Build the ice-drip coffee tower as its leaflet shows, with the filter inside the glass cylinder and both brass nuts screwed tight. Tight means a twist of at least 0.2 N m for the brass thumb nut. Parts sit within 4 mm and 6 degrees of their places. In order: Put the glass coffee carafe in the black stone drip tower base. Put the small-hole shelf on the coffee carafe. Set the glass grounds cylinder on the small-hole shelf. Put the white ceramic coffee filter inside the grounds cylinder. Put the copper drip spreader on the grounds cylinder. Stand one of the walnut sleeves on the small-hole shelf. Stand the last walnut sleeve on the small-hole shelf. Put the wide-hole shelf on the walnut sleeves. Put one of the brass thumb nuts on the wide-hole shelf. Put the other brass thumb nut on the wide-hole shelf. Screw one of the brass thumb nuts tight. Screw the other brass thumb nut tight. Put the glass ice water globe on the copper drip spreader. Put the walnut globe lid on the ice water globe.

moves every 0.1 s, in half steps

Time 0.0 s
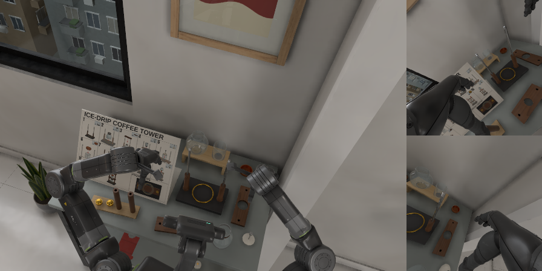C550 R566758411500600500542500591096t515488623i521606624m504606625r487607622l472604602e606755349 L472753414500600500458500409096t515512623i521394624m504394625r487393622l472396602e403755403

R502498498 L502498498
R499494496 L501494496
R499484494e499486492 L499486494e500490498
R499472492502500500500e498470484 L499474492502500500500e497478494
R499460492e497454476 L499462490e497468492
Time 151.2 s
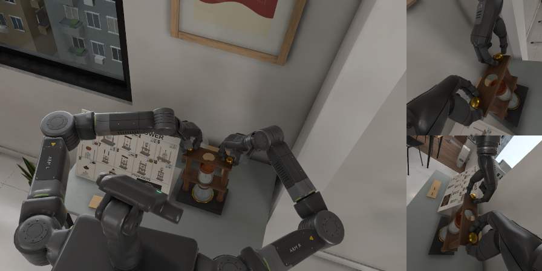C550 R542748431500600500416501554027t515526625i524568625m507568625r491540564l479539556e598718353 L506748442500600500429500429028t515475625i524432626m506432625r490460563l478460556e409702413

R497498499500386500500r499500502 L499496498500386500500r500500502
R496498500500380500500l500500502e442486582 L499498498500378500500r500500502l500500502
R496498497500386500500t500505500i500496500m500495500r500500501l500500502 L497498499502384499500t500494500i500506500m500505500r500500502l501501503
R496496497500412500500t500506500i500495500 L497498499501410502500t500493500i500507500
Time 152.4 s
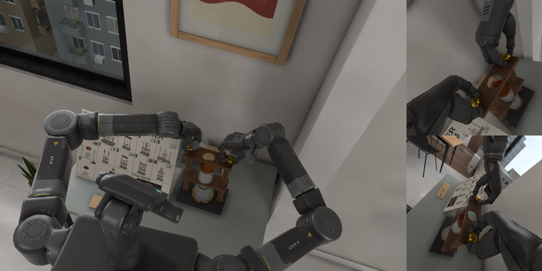C550 R542748431501600499417501556019t515529625i524564625m506564625r490540563l479539556e596717355 L506748442499600500428499430019t515470624i524436626m506436625r490460562l479460556e411701413

R497498499503604501500l501501498 L497498499501604497500l500500498
R497498499501600502500r500500497l500500498 L499498498499600498500r500500497l500500498
R497496499500600500500r500500497l500500498e499514498 L499496498499600498500
R497496499500600500500 L499498498499600498500m500506498r500499497l500499498e537526502
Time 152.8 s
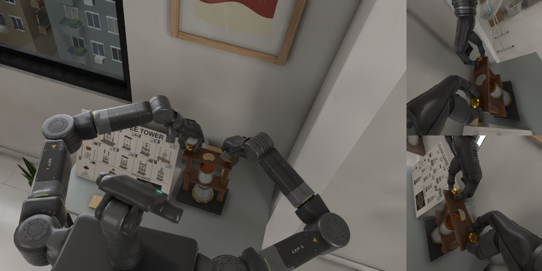C550 R542748431500600499467501594019t516530625i524564625m506563625r490540559l479540554e600716350 L506749442499600500401499488019t514471624i524437625m506436625r490460559l479460554e409706413

R497498499500604500500m500494498r500501497l500501498e475524536 L497498499499604498500
R497496499502606499500t501513496m500495498r500501498 L496496497500606500500t501487497i499507498m500505498l500500498
R498496501502594499500t501506498i499497499m500498499r500500499 L498496496500592500500t500494499i499503499m500502499l501500500
R498496501500570500500t500499500i500501500m499500500r500499501l500499501 L498496496501570497500t500501500i500499500m500500499r500501501l500500501
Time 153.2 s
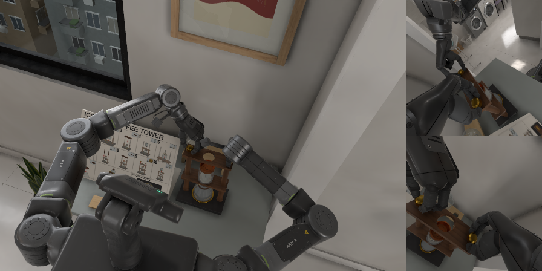C550 R542748431499600500523500597020t515529624i524563625m506563625r490541557l479541552e595719357 L506749442499600500410500543019t514471625i524437625m506436625r490459557l479460552e422709413

R497496499499530498500m500501500 L498496496501530497500t500501500m500499500
R497496499499492498500t501500500i500503500m500502500r500500501 L496498497502492499500t500501500i500498500m500498500e493494503
R496498497499450498500t501499500i500503500m500503500 L497498499501448502500t500501499i500497500m500497500e446492504
R499498498498416501500i500503500m500503500 L496498500501414502500t500501499i500497500m500497500
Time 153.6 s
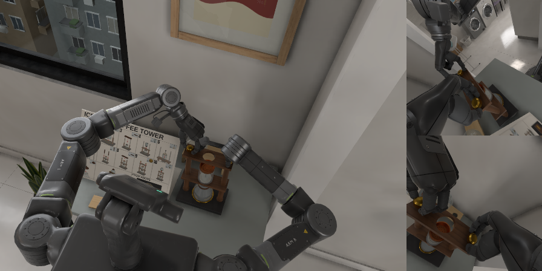C550 R541748432500600500519500598025t515526625i524566625m506566625r490540559l478539553e594719358 L506748442500600500408500538025t515474624i524434625m506434625r491460559l478460553e422708414

R499498498500398500500t501499500 L497498499500396500500
R499498498500396500500t500499500e526484458 L496496497501396497500t500501500i500498500r500500502l500500501
R499498498500400500500 L498496496501402497500l500501504
R499498498500404500500r500500502l501500502 L498498496499404498500r500499504
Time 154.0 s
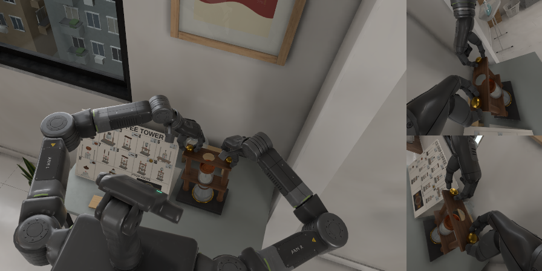C550 R542748431501600499455501589027t516525625i524568625m506567625r490540559l478539553e599717350 L506748442499600501403499474027t515475624i524432625m506432625r491460560l478460556e409704413

R497498499501404502500r500500503 L499500498499406498500r500499504l501501504e497478499
R497498499501404502500m501501500r500500503l500500502 L499498498499404498500e514516502
R497498499501392502500l500500502 L497498499500392500500e538526504
R496500497500382500500t499501500r500500502 L497498499500380500500i499500500r499500502l500500501
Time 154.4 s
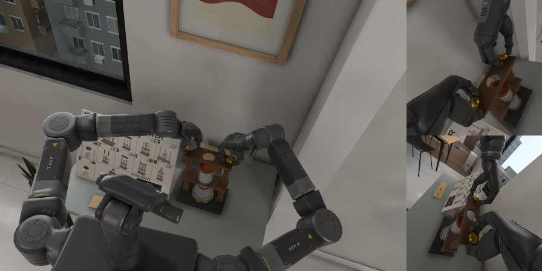C550 R542749431500600500415501553028t516525625i524568625m506568625r490540562l478539556e597718354 L506749442500600499431499428028t514475624i524432625m506432625r491459564l479461559e410703413

R496498497500372500500r500500502l500500502e443490583 L498496501500372500500
R497498499500380500500t500505499i500497500m500497500r500500504l500500503 L498496501502380499500t500497500i500503500m500502500l500500501
R497496499500406500500t500506499i500495500m500495500 L497496499503406501500t500496500i500505500m500504500r500500501
R496496497500442500500t500506500 L496498497501440502500t500496500i500505500
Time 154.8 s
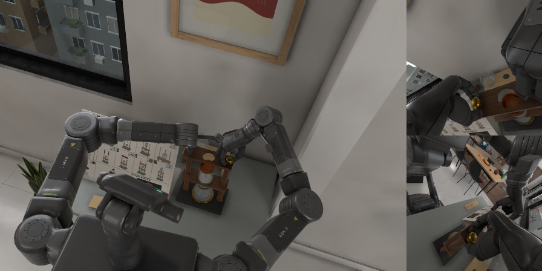C550 R542749432499600500402499480023t515528624i524565625m507566625r490540565l478539559e586717369 L506748442501600500499500400024t514474624i524434625m506434625r490460566l479461560e425703413

R496496497499486498500t500499500i500495500m500495500 L496498495499484503500t501501500i500505500m500504500
R496498497501524497500t500501500i499499500m500499500 L496498497498524501500i500505500m500504500
R499498498501570497500t500507498i499497499m500498499r500501499l501500499e544504450 L496498497498570501500t501497500i500502500m500501500e439498507
R499498498501604497500t501514496i499496498m499497498r500500497l501500497 L498500496498604501500t501491499i499503499m500502499r500500499l500500499
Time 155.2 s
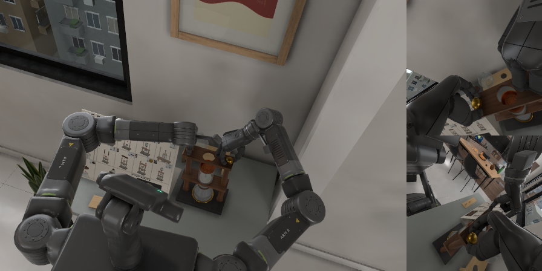C550 R541748432500600500401500489022t515527625i524564626m507564625r490540566l479539559e587717367 L506748442500600500491500400022t515474624i524437626m506437625r490460566l479461560e424703414

R499498498500620500500t502515496i499495498m499495498 L497498495500620500500t501486497i499505498m500503498r500500497l501500497
R499498498501620502500i499493498m500494498r500500497 L497498495500622500500i499507497m500505497e426514498
R497498499501614502500r500500497l500500498 L496498497501614497500i499508497r500500497e443506497
R497496499503606501500m500494498l500500498 L499498498499606498500m499507497r500500497l501500497
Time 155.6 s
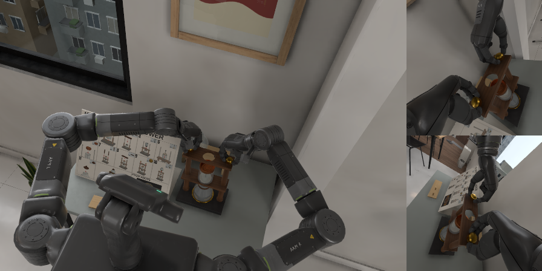C550 R542749432500600499420501560019t515529624i524564625m506564625r491540562l479539556e598717353 L506749442499600500425499434019t515471624i524436625m507436625r490460563l479461557e410704413

R497498499502600499500r500500497l500501498 L499498498499600498500m499506498
R497498499500600500500e502508495 L499498498499600498500r500500497
R497498499500600500500r500500497l500501498e487528515 L498496496499600498500r500499497l500500498
R497498499500606500500 L496498497499606498500e555518502
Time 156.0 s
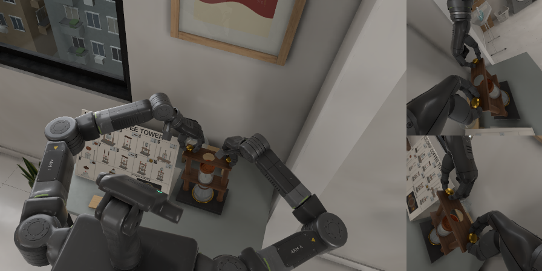C550 R542749431500600499480501598019t514529624i524563625m506563625r491540559l479541553e599718351 L506749442499600500400499500019t516471624i524437625m505437624r490459559l479461554e411708413

R497498499500610500500 L498498496500612500500t500490497l500500498
R497496499500598500500t501506499i499497499m500497499 L498496496499598498500t500495499i499503499m500502499l501500500
R499496498502574499500t501500500i500501500m500501500r500500501l500500501 L498496496499574498500t499500500i500501500m500499500r500501501l500500501
R499496498501544497500t501499500 L496496497501542497500t499500500i500498500
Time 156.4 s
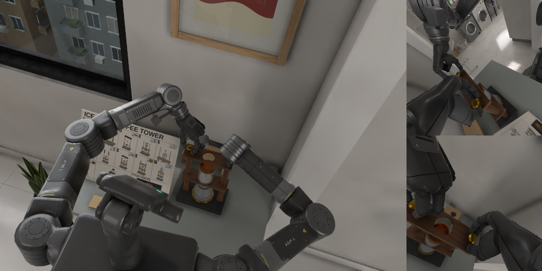C550 R542748432499600501536500593022t512527624i524564625m506564625r491540558l479541553e594720359 L506748442500600499416501554021t517473625i524437625m505436624r490460559l479461554e425710413

R497498499499520498500t502499500i500502500m500502500 L496498497502520499500t498501500i500497500m500498500l500500501
Rt502499500i500502500m500503500 L497498499t498501500i500497500m500497500
R497498499t501499500i500503500
Lm500499500
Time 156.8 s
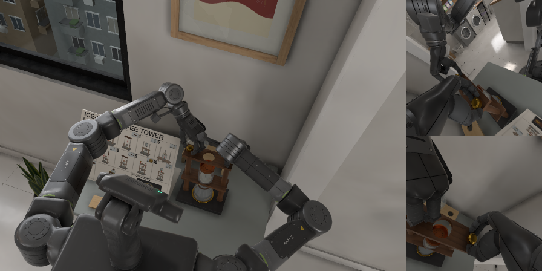C550 R542748432500600500540500591026t514525625i524567625m506567625r491540559l478541554e592720361 L506748442500600500419501558025t516474625i524434625m505433625r490460559l479461554e428710413

Li500499500
hold
R496498497500490500500 L497498499500490500500
R496498497500476500500 L497498499501476502500
R496498497500448500500m500501500r500500501l500500501 L496498500501448502500e444500503
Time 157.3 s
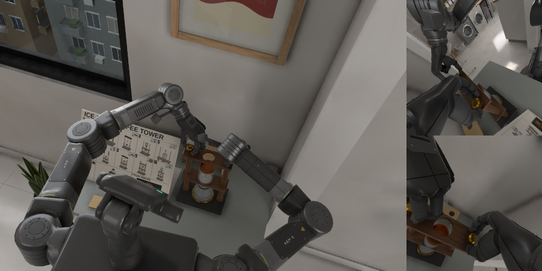C550 R542748432500600500535500594027t514525625i524567625m506567625r491540559l478541554e593720360 L506749442500600500415500553026t515474625i524433625m505434624r490460559l479461554e426710413

R496498497500418500500r500500503l500500502 L497498499503418501500i500499500r500500502l501500502
R498498496500398500500 L496498500502398499500m500499500e410480502
R498498496500394500500 L498496496501394497500m501499501l500500502
R499498498501398502500r500500502l500500501e516490474 L498496496498398496500r500500502l500500502
